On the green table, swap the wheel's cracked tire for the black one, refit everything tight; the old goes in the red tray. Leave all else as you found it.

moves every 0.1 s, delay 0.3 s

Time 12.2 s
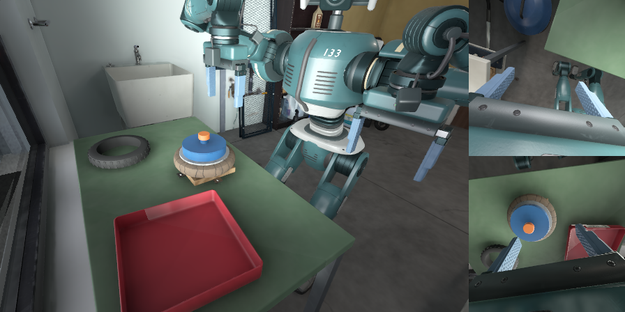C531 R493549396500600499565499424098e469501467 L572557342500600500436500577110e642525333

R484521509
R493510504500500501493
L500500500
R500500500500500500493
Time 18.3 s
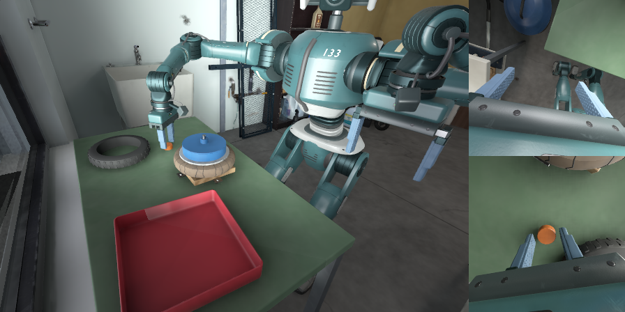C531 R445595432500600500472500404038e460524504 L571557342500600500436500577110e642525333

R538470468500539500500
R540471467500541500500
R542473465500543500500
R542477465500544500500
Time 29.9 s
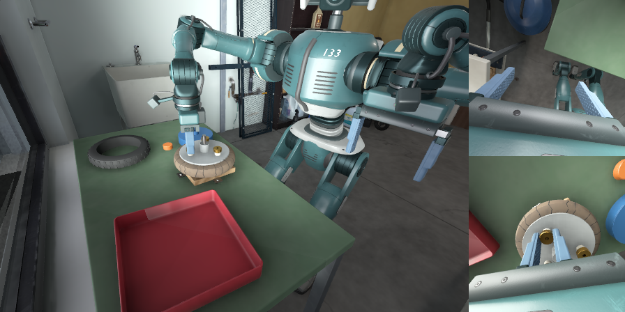C531 R472583396500600500456500590022e464513469 L571557342500600500436500577110e642525333

R500500500500443499500
R500500500500444499500
R500501500500444500500
R500501500500443500500
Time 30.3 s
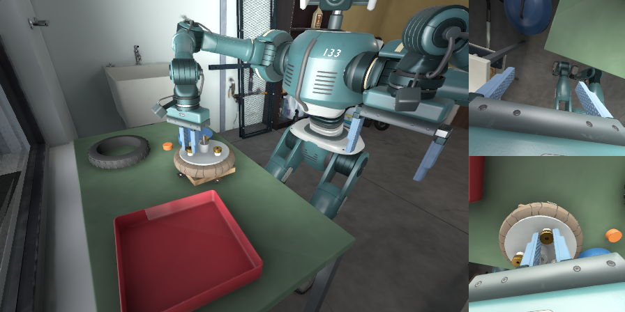C531 R472583396500600500404500527022e463515470 L571557342500600500436500577110e642525333

R500501500501443499500e500502500
R500501500501443499500
R500501500500443500500
R500501500500443499500
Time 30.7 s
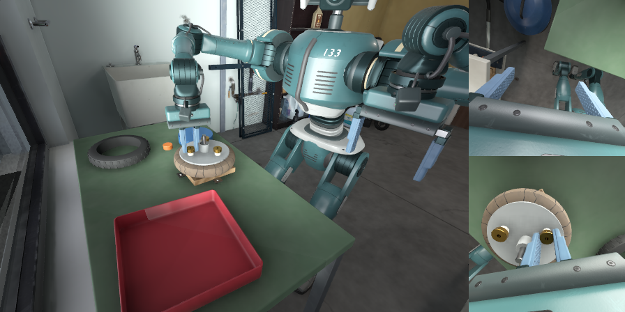C531 R472583396500600500415500447022e463518470 L571557342500600500436500577110e642525333

R500501500501443499500
R500501500501443500500
R500501500500443500500e500500499
R500501500501443499500
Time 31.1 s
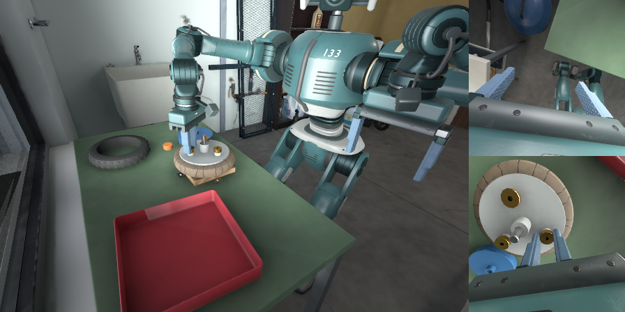C531 R472583396500600500483500401022e463520470 L571557342500600500436500577110e642525333

R500501500501444499500
R500501500500443499500
R500501500500443500500
R500501500500447500510
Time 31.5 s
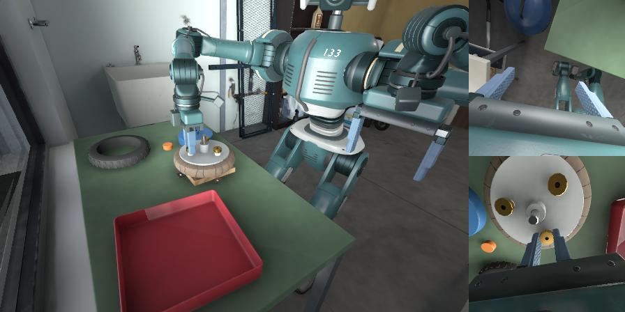C531 R472583396500600500562500421022e462521470 L571557342500600500436500577110e642525333

R500501500500466500508
R500500500
R500499500500498500500
R500499500500504500500
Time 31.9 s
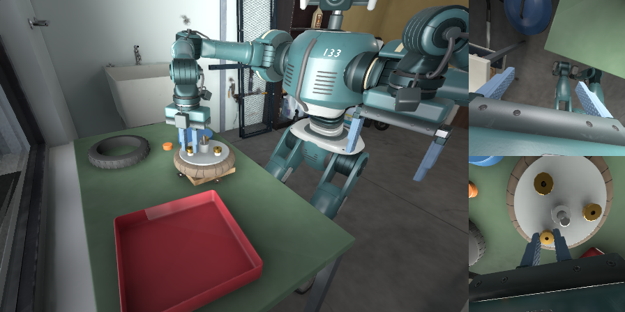C531 R472583396500600500599500487032e462522471 L571557342500600500436500577110e642525333

R500499500500524500500
R500500500500544500500e501494498
R500500500500554500500
R500500500500557500500
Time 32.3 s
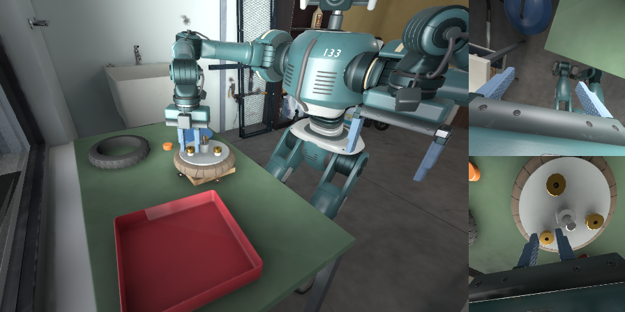C531 R472583396500600500599500485030e462522471 L571557342500600500436500577110e642525333

R500500500500557500500
R500500500500557501500
R500500500500557501500
R500500500500557500500e501494499
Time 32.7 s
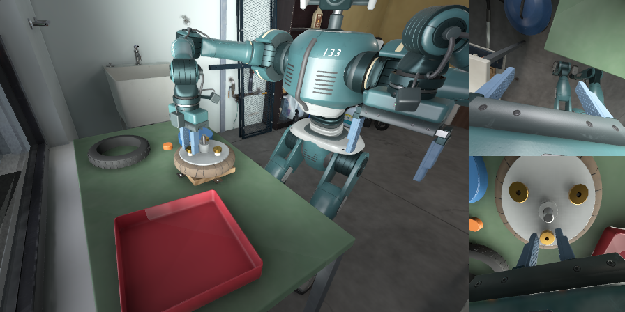C531 R472583396500600500559500419030e462521470 L571557342500600500436500577110e642525333

R500500500500556500500
R500500500500556501500
R500500500500557501500
R500500499499557500500
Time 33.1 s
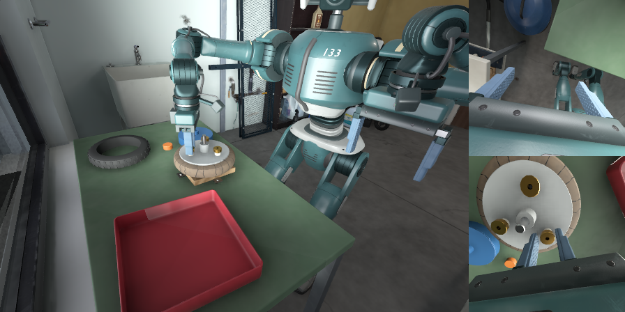C531 R472583396500600500480500402030e463519470 L571557342500600500436500577110e642525333

R500500499499557500500e501495500
R500500500500556501500
R500500501500556501500
R500500500500557500500
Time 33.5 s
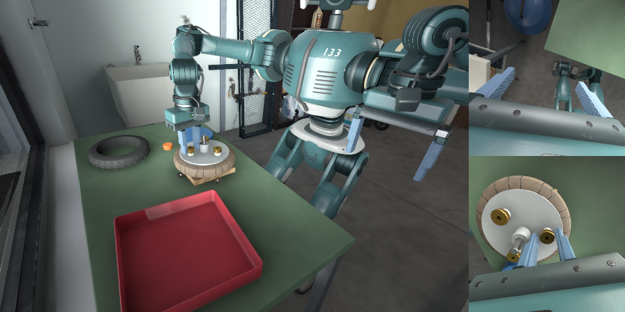C531 R472583396500600500414500449030e463517470 L571557342500600500436500577110e642525333

R500500500500557500500e502492499
R500500500500556500500
R500499500500556501500
R500500500500557501500
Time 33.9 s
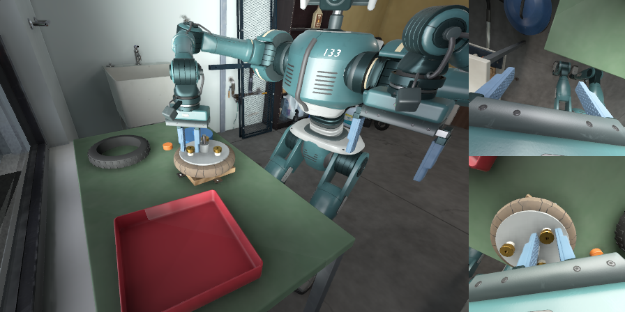C531 R472583396500600500405500530030e464515470 L571557342500600500436500577110e642525333

R500500500500557500500
R500500500500556500500
R500500500500557501500e503491498
R500500500500557501500
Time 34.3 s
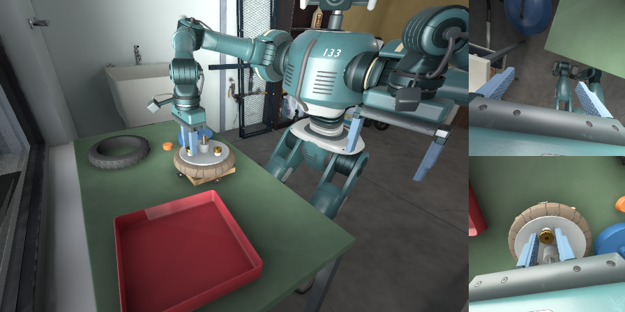C531 R472583396500600500458500591030e464512469 L571557342500600500436500577110e642525333

R500500500500557500500
R500500500500556500500
R500500500500556501500
R500500500500552501500e504490498
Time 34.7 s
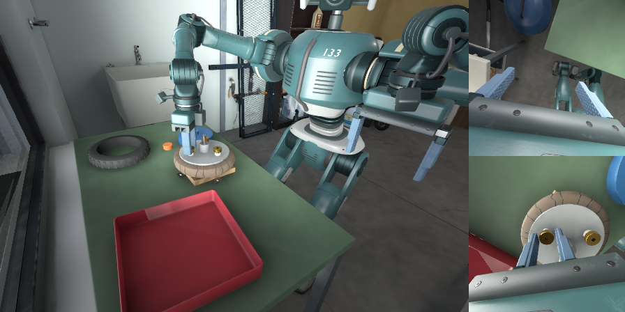C531 R472583396500600500539500592030e465509468 L572557342500600500436500577110e642525333

R500500500500533500500
R500500500500513500500
hold
R500500500500499500493
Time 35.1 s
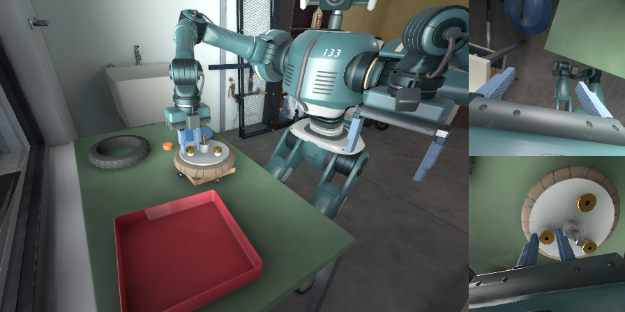C531 R472583396500600500592500539030e467506468 L571557342500600500436500577110e642525333

hold
R500500500500500500493
R500500500500500500493
hold
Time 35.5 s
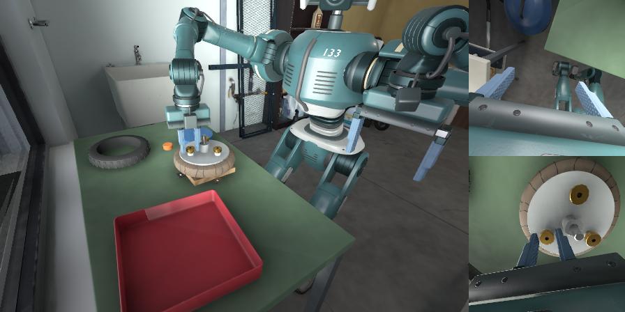C531 R472583396500600500594500534025e467506468 L571557342500600500436500577110e642525333

hold
hold
R500500500500500500493
R500500500500500500504
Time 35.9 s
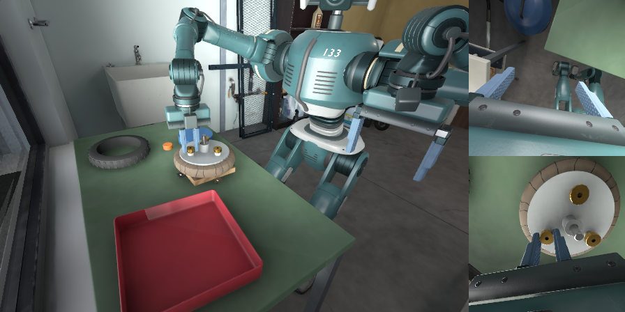C531 R472583396500600500594500534022e467506468 L571557342500600500436500577110e642525333

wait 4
R500500500500477500500
R500500500500454500500
R500500500500444499500
R500500500500444499500
R500500500500443499500
R500500500500444499500
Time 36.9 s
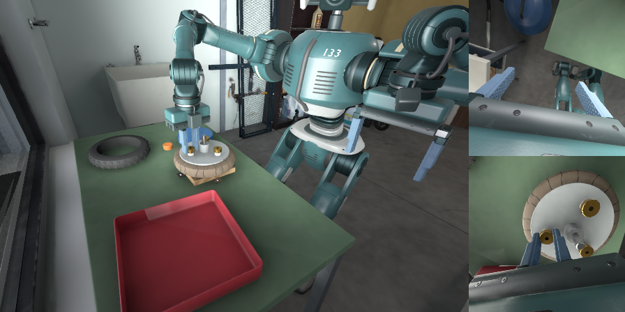C531 R472583396500600500563500577022e466509468 L571557342500600500436500577110e642525333

R500500500500443499500e499503501
R500500500500444500500
R500500500500444500500
R500500501501443500500
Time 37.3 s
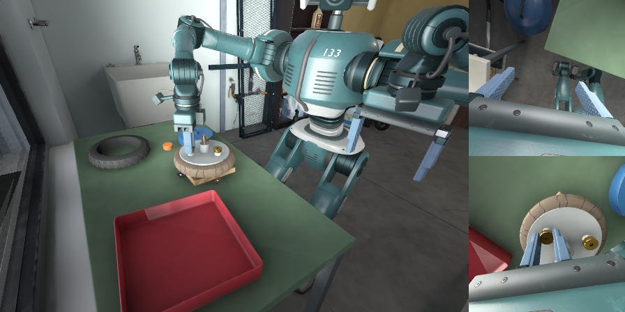C531 R472583396500600500485500599022e464512469 L571557342500600500436500577110e642525333

R500500501501443500500
R500500500501443500500
R500500500500443500500
R500500500500444499500
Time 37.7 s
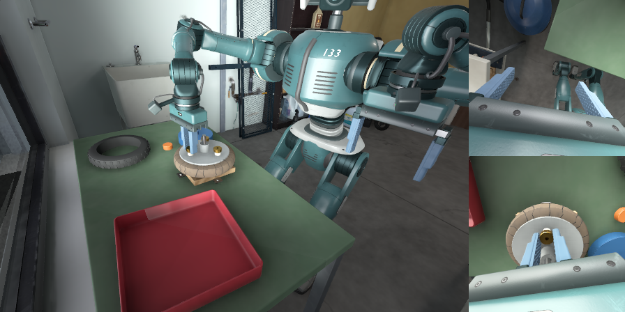C531 R472583396500600500417500555022e464514470 L571557342500600500436500577110e642525333

R500500500501443499500e499504501
R500500500500443500500
R500500500500444500500
R500500500500443499500
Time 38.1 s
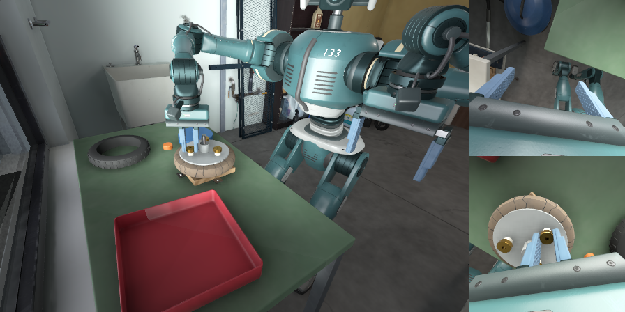C531 R472583396500600500403500475022e463517470 L571557342500600500436500577110e642525333

R500500500501443499500e500502500
R500500500501443499500
R500500500501444500500
R500500500500444500500
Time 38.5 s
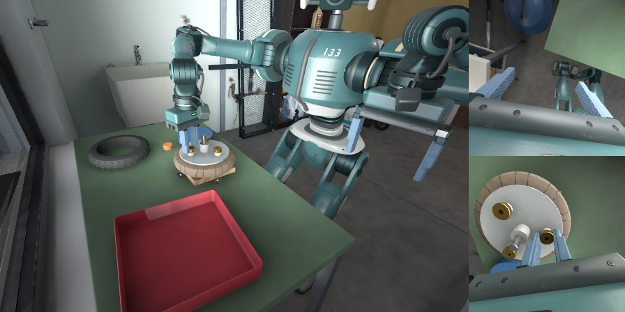C531 R472583396500600500454500411022e463519470 L571557342500600500436500577110e642525333

R501500501501443499500
R501500500501443499500
R500500500501443500500e500501500
R500500500500444500500
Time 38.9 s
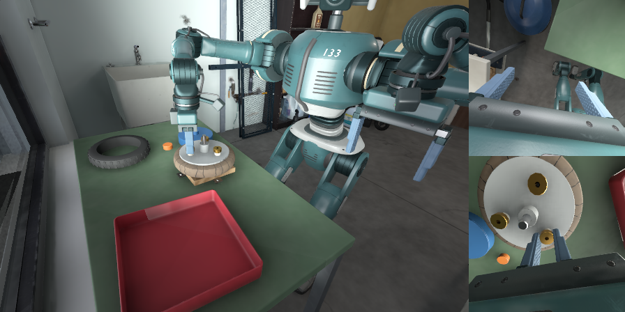C531 R472583396500600500534500406022e462521470 L571557342500600500436500577110e642525333

R500500500500443500500
R500500500501447500510
R500500500501467500508
R500500500500488500500
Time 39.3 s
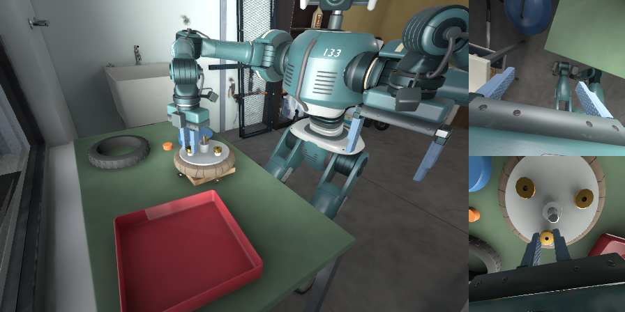C531 R472583396500600500593500463022e462522471 L571557342500600500436500577110e642525333

R500500500
R500500500500504500500
R500500500500523500500
R500500500500544500500e501494499
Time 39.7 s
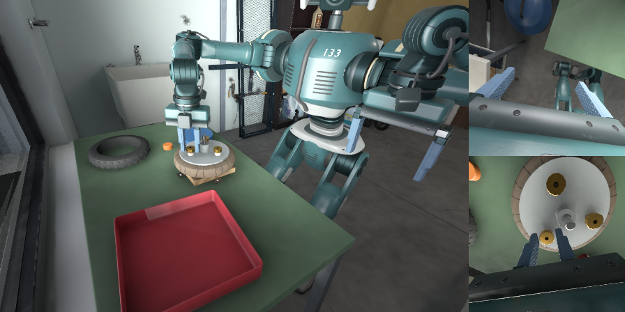C531 R472583396500600500600500492030e462523471 L571557342500600500436500577110e642525333

R500500500500555500500
R500500500500557500500
R500500500500557500500
R500500500500557501500
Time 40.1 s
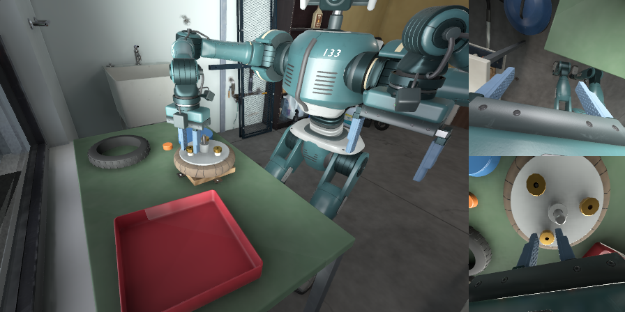C531 R472583396500600500581500442030e462521470 L571557342500600500436500577110e642525333

R500500500500557501500
R500500500500557501500e501494500
R500500500499556500500
R500500500499556500500
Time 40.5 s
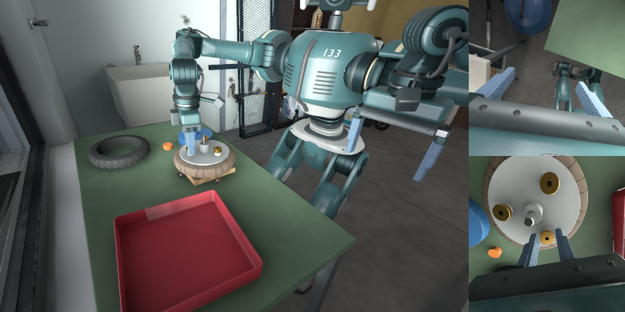C531 R472583396500600500511500401030e463520470 L571557342500600500436500577110e642525333

R500500500500557500500
R500500500500557500500e501494499
R500500500500557501500
R500500500500557501500
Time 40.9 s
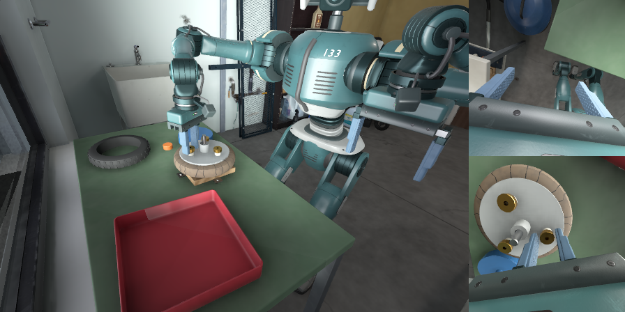C531 R472583396500600500434500425030e463519470 L571557342500600500436500577110e642525333

R500500500500557500500
R500499500500557500500
R500500500500556500500e502492499
R500500500500556501500
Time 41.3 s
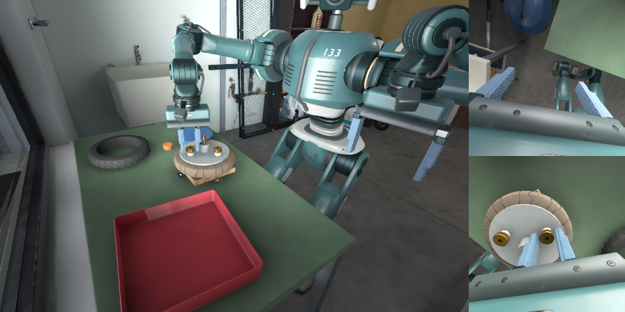C531 R472583396500600500400500499030e463516470 L571557342500600500436500577110e642525333

R500500500500557501500
R500500500500557501500
R500500500500557500500
R500500500500556500500
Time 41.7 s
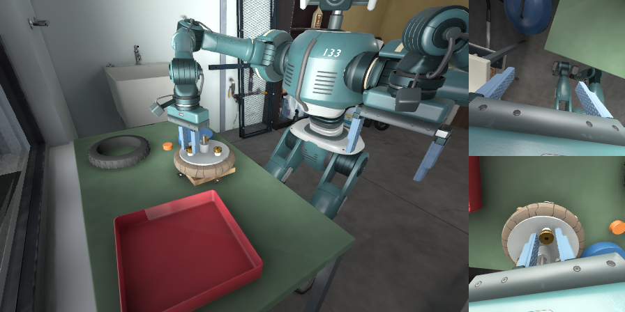C531 R472583396500600500432500573030e464513469 L572557342500600500436500577110e642525333

R500500500500556501500e503491499
R500500500500557501500
R500500500500557500500
R500500500500557500500
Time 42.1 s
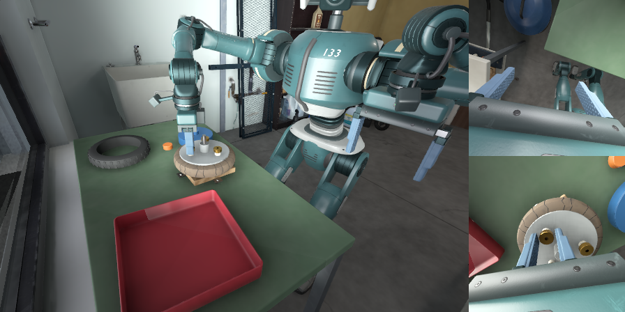C531 R472583396500600500508500600030e465511469 L571557342500600500436500577110e642525333

R500500500500557501500
R500499500500552501500e504489498
R500499500500534500500
R500500500
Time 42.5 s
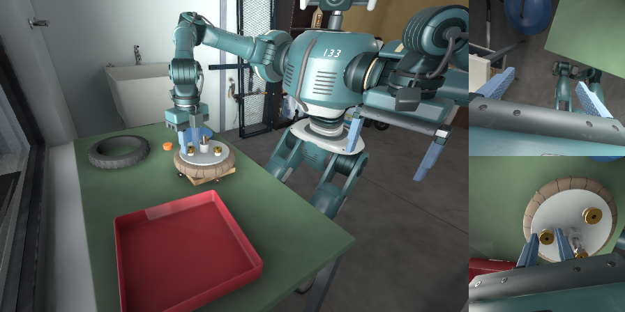C531 R472583396500600500580500560030e466508468 L571557342500600500436500577110e642525333

hold
R500500500500500500493
R500500500
R500500500500500500493
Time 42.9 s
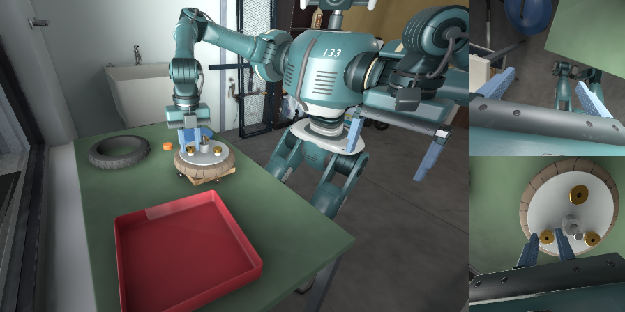C531 R472583396500600500594500534030e467506468 L571557342500600500436500577110e642525333

hold
R500500500500499500493
R500500500500499500504
hold
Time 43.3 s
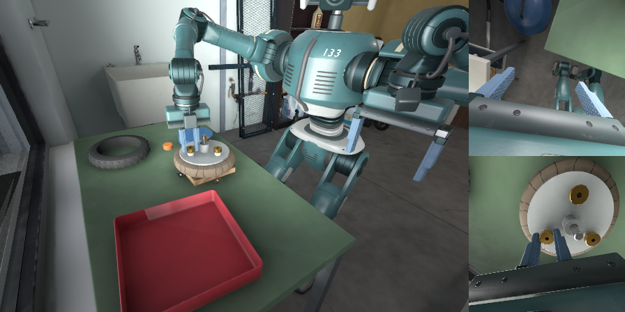C531 R472583396500600500594500534024e467506468 L571557342500600500436500577110e642525333

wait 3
R500500500500477500500
R500500500500454500500
R500500500500444500500
R500500500500443499500
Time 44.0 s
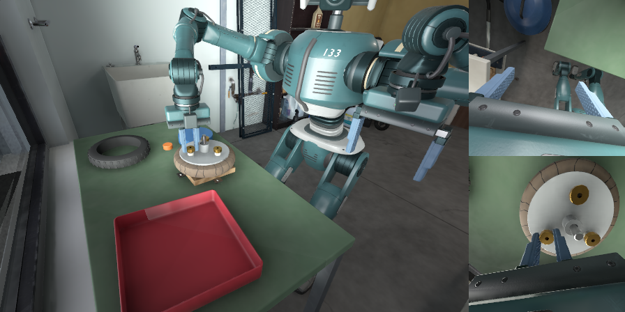C531 R472583396500600500593500537024e466507468 L571557342500600500436500577110e642525333

R500500500500444499500
R500500500500444499500
R500500500500443500500e499503501
R501500500500443500500
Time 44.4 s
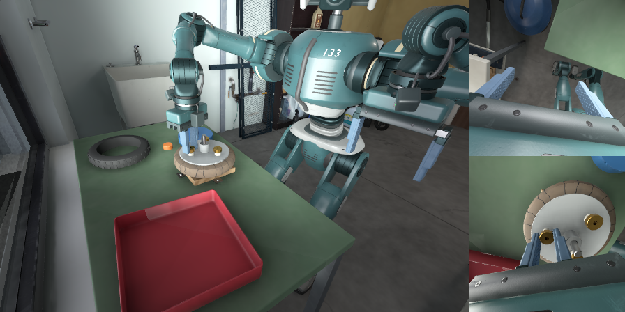C531 R472583396500600500536500593024e465511469 L571557342500600500436500577110e642525333

R501500500500443500500
R501500500501443499500
R500500501501444499500
R500500500500444500500
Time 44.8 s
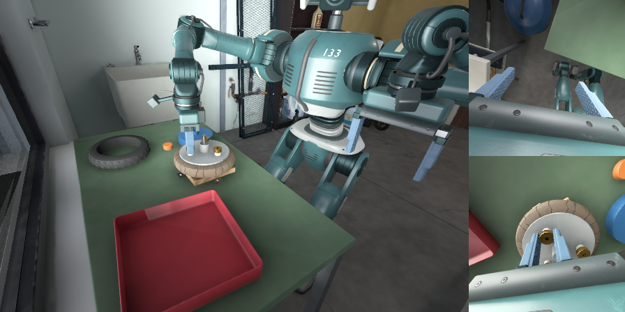C531 R472583396500600500455500589024e464513469 L571557342500600500436500577110e642525333

R500500500500443500504
R500500500500443499500
R500500500500443499500e499503501
R500500500500444499500
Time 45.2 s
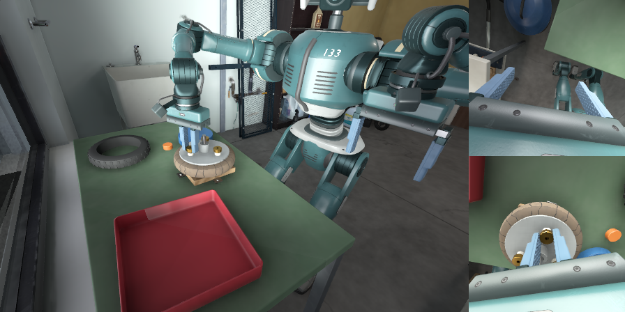C531 R472583396500600500404500527022e463516470 L571557342500600500436500577110e642525333

R500500500500444499500
R500500500500443499500
R500500500501443499500
R500500500501443499500
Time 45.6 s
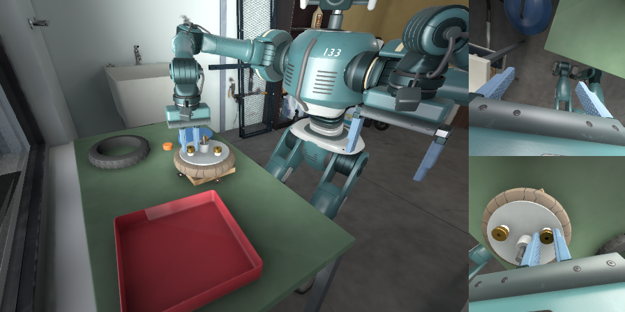C531 R472583396500600500415500447022e463518470 L571557342500600500436500577110e642525333

R501500500501443499500e500502500
R501500500501444500500
R501500500501444500500
R500500501501443499500
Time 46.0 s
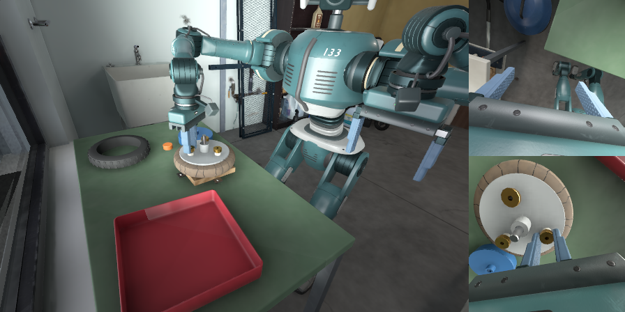C531 R472583396500600500483500401022e462520470 L571557342500600500436500577110e642525333

R500500501501443499500
R500500501501444500500e500500500
R500500500501443500500
R500500500501447500510
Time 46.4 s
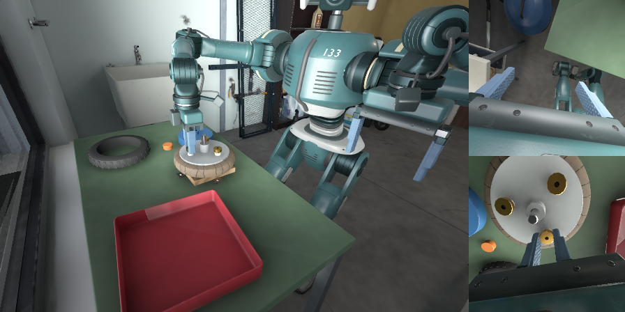C531 R472583396500600500561500421022e462522471 L571557342500600500436500577110e642525333

R500500500500466500508
hold
R500500500500498500500
R500500500501504500500
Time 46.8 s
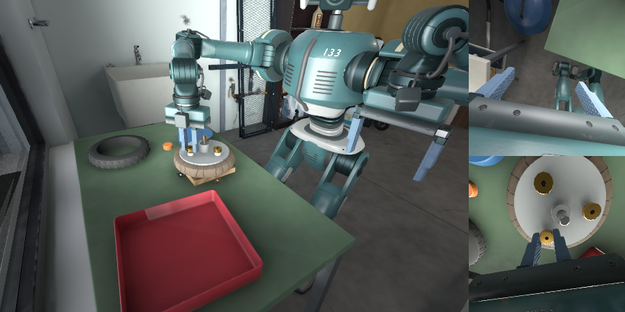C531 R472583396500600500599500487027e462522471 L571557342500600500436500577110e642525333

R500500500501523500500
R500500500500544500500
R500500500499555501500e501494499
R500500500500557501500
